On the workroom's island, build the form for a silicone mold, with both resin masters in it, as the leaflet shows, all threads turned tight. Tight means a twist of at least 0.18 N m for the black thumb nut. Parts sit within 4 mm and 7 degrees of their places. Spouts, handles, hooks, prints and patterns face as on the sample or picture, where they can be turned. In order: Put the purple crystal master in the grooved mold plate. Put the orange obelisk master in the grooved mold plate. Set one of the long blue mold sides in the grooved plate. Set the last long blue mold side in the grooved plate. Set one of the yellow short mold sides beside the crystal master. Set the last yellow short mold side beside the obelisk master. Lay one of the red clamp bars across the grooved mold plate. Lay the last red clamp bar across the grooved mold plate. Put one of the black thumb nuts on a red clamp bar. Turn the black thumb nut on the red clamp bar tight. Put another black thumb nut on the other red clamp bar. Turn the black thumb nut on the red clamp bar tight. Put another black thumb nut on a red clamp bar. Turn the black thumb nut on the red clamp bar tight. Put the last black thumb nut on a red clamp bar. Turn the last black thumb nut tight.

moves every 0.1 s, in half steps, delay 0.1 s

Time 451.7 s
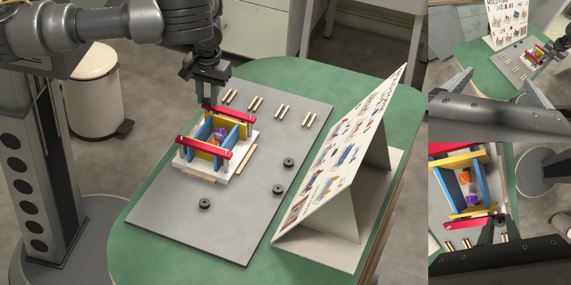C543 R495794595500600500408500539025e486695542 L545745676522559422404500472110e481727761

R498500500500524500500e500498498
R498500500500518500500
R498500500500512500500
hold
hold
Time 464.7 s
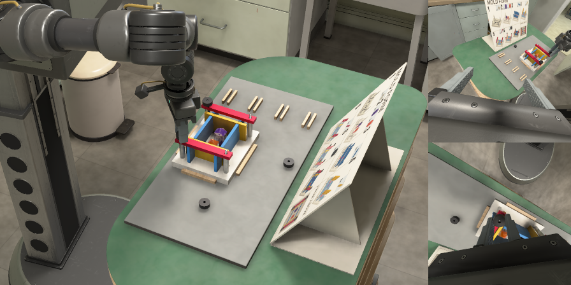C543 R480793563500600500475500597024e475688514 L545745676522559422404500472110e481727761

hold
R498500500500494500500e500496502
R498500500500464500500e498490502
R500500500500428500500
R500500498500402500500
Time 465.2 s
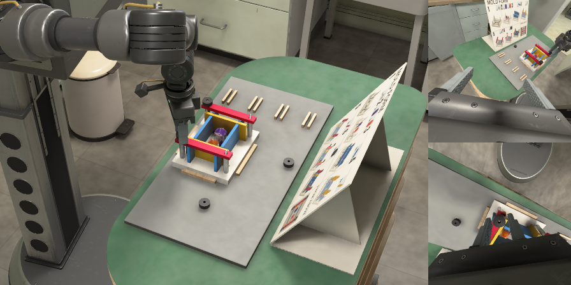C543 R480793563500600500471500596034e475687515 L545745676522559422404500472110e481727761

R500498498500388500500e500498500
R500500498500382500500
R500500500500380500500e501494506
R500500500500382500500
R500498500500382500500
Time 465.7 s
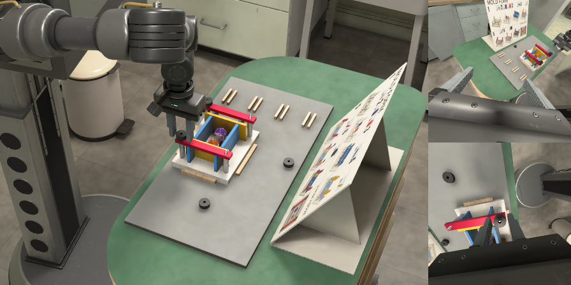C543 R480793563500600500405500531034e474687515 L545745676522559422404500472110e481727761

R500500500500380500500e499492504
R500500500500380500500
R500500500500382500500
R500500500500382500500
R500500500500382500500e501494504
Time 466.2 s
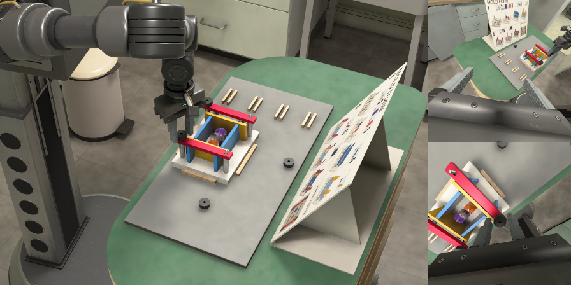C543 R480793563500600500426500433034e474685515 L545745676522559422404500472110e481727761

R500500500500380500500
R500500500500380500500
R498500500500380500500e501496504
R500500500500380500500
R500498500500382500500
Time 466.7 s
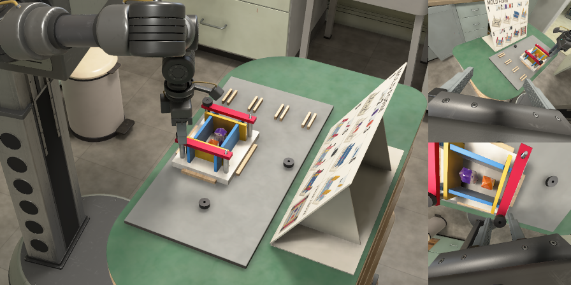C543 R480793563500600500520500402034e475685516 L545745676522559422404500472110e481727761

R500500500502380500500e498492502
R500500500502382500500
R500500498500382500500
R498500500500382500500
R498500500500380500500
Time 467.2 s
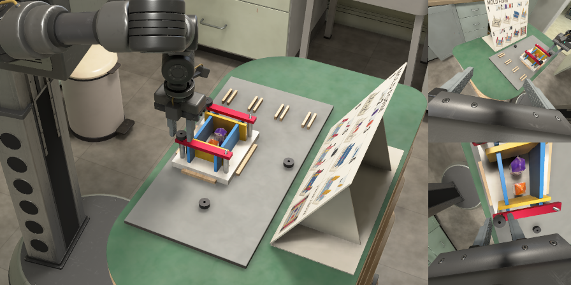C543 R480793563500600500595500468034e474683517 L545745676522559422404500472110e481727761

R500500500500380500500e501494504
R500500498500380500500
R500500500500382500500
R500500500500382500500e500498502
R500500500500386500500
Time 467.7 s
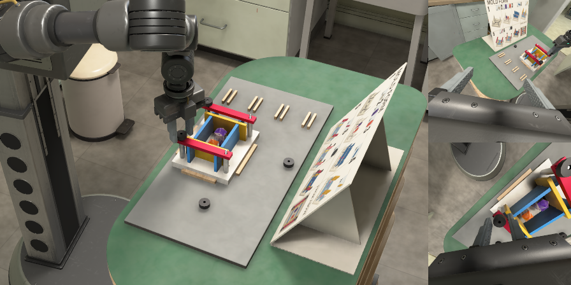C543 R480793563500600500575500566034e475683517 L545745676522559422404500472110e481727761

R500498500500406500500
R500500500500436500500e499494504
R500500498500466500500
hold
hold
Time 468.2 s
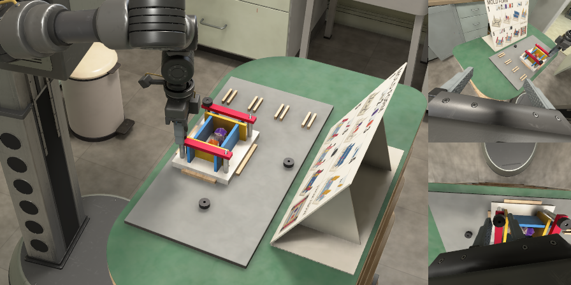C543 R480793563500600500514500599034e474682518 L545745676522559422404500472110e481727761

hold
R500500500500500500488
hold
hold
hold
R500500500500520500500
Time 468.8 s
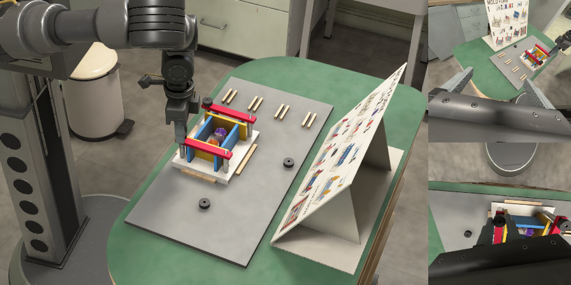C543 R480793563500600500514500599025e474682518 L545745676522559422404500472110e481727761

R500500500500554500496
R500500500500586500500
R500500500500606500500e500500498
R500500500500616500500
R500500500500620500500
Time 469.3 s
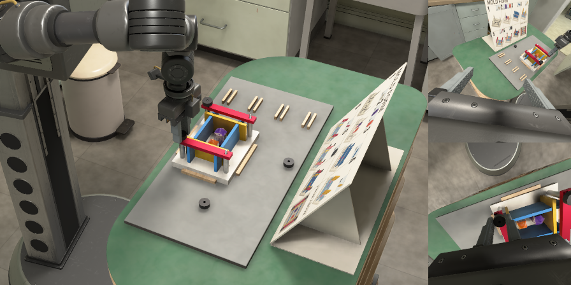C543 R480793563500600500561500579025e474683518 L545745676522559422404500472110e481727761

R500500500500620500500e501504496
R500500500500618500500
R500500502500618500500
R500500502500618500500e500502498
R500500502500620500500
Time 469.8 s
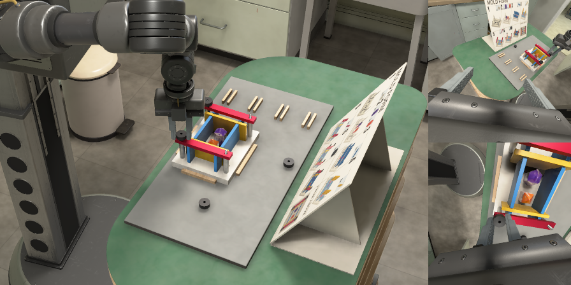C543 R480793563500600500599500486025e475684517 L544745676522559422404500472110e481727761

R500500502500620500500
R500500502500620500500e500502498
R500500500500618500500
R500500500500620500500
R500500500500620500500e500502498
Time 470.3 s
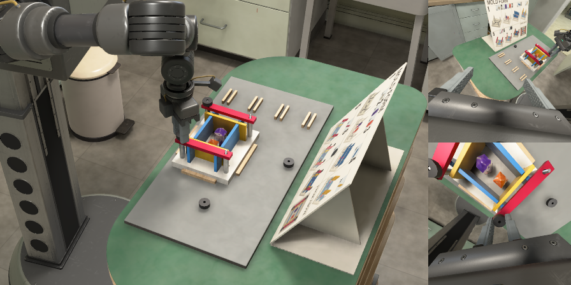C543 R479793563500600500538500408025e474685516 L544745676522559422404500472110e481727761

R502500500500618500500
R502500500500618500500
R502500500500620500500e500502500
R502500500500620500500
R502500500500620500500
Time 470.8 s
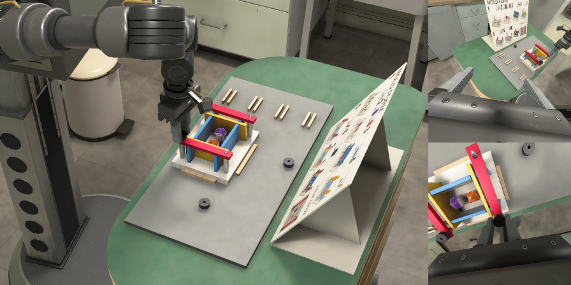C543 R480793563500600500439500421025e474686516 L544745676522559422404500472110e481727761

R500500500500618500500e500502498
R500500500500618500500
R500500500500620500500
R500500500500620500500
R500500500500618500500e500498500
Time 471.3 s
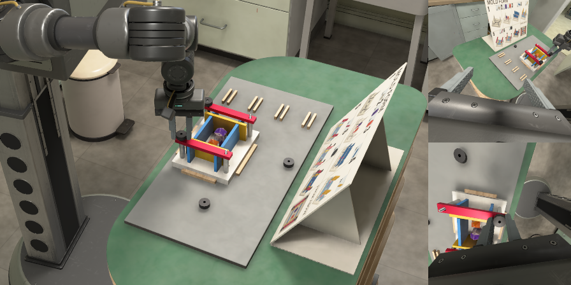C543 R480793563500600500401500514025e474687515 L545745676522559422404500472110e481727761

R500500500500618500500
R500500500500620500500
R500500500500606500500
R500500500500578500500
R500500500500548500510
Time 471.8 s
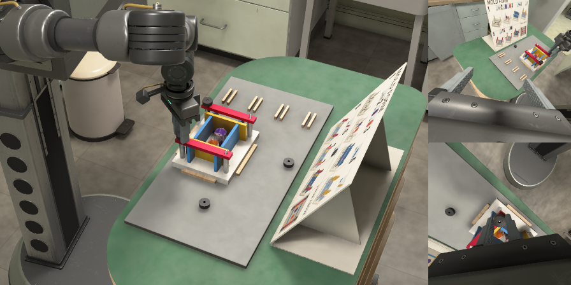C543 R480793563500600500459500591025e474688514 L545745676522559422404500472110e481727761

R500500500500522500500
hold
hold
R498500500500480500500e501492506
R498500500500444500500
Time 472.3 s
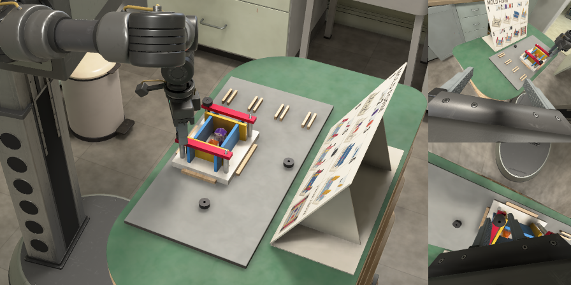C543 R480793563500600500480500598035e474688514 L545745676522559422404500472110e481727761

R500498500500412500500
R500500498500394500500
R500500498500386500500e501496504
R500500500500382500500
R500498500500380500500e499488508
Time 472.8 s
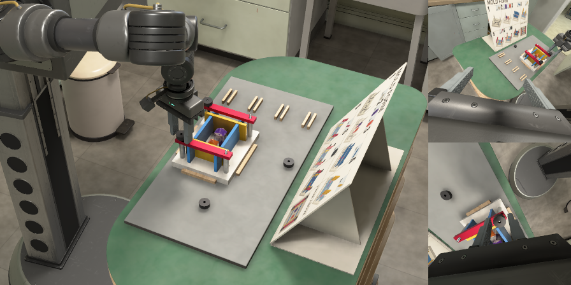C543 R480794563500600500419500559035e474687514 L545745676522559422404500472110e481727761

R500500500500382500500
R500500500500382500500
R500500500500382500500
R500500500500382500500e501494504
R500500500500380500500
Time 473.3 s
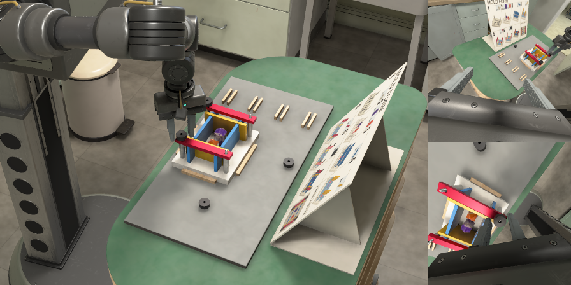C543 R480793563500600500408500460035e475686515 L545745676522559422404500472110e481727761

R498500500500380500500
R498500500500380500500e500494502
R500500498500382500500
R500500498500380500500
R500500500502382500500e498492502
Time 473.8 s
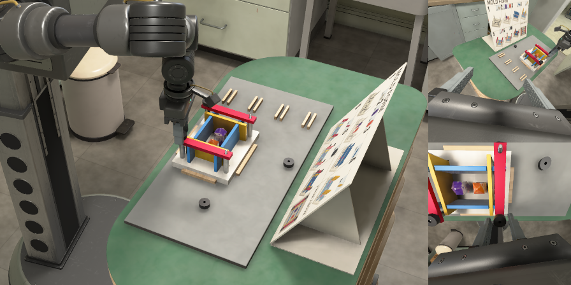C543 R480793563500600500489499401035e475685516 L545745676522559422404500472110e481727761

R500498500502380500500
R500498500500380500500
R500500500500382500500
R500500500500382500500e500498502
R500500500500382500500
